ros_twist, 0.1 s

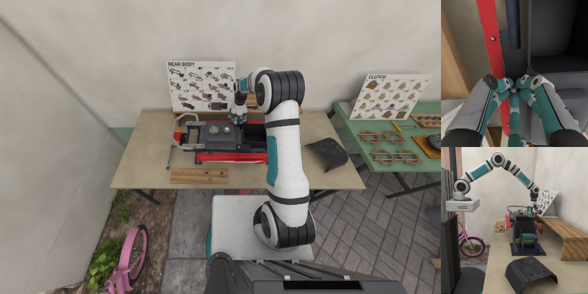R 677 78 194, -1 0 -100, -53 85 0, 20, tips 0 -18 147, 17 -5 146, 10 15 146, -10 15 146, -17 -6 147. Base. Head 0 57. Camera 13 187 906, 54 0 -84, 0 -100 0

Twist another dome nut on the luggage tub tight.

twist: {linear: {x: 0.000, y: 0.000, z: 0.000}, angular: {x: -0.01, y: -0.04, z: 0.28}}
gripper: {position: 0.019}
thumb: {thumb_x: 0.000, thumb_y: 0.000, thumb_z: 0.000}
index: {index_x: 0.000, index_y: 0.000, index_z: 0.000}
middle: {middle_x: 0.000, middle_y: 0.000, middle_z: 0.000}
ring: {ring_x: 0.000, ring_y: 0.000, ring_z: 0.000}
little: {little_x: 0.000, little_y: 0.000, little_z: 0.000}
cmd_vel: {linear: {x: 0.000, y: 0.000}, angular: {z: 0.00}}
head: {pan: 0.00, tilt: 0.00}
